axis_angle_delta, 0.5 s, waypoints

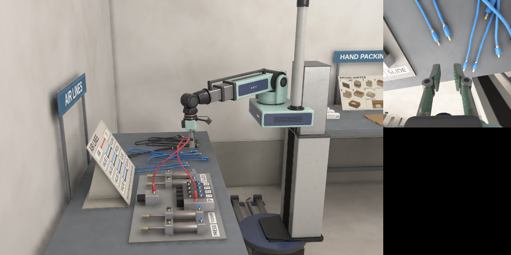R 523 297 936, -5 1 -100, -17 -99 0, 25. Base. Camera 629 2213 1591, -5 -96 -28, -100 6 -1

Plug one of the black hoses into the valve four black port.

position: 2.0 -20.7 -2.9; rotation: 0.20 0.96 -0.17 23.0
base: 0.0 0.0 0.0
